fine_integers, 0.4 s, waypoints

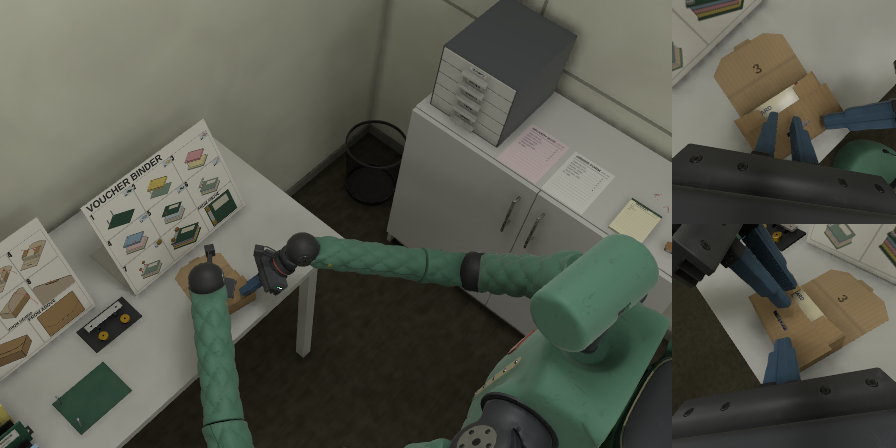R 833 56 57, 43 61 -67, 81 -58 0, 0. L 886 106 78, 23 -35 -91, -88 -48 -4, 18. Base. Camera 120 807 1848, 30 -49 -82, -80 -60 7
83332,5604,5750,-22860,-11734,-10222,0,88613,10633,7769,24827,-14876,5766,1802,0,0,0

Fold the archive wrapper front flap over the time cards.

83293,5626,5505,-22880,-11773,-10171,0,87395,10895,7564,21575,-17551,6666,1802,1,8,2
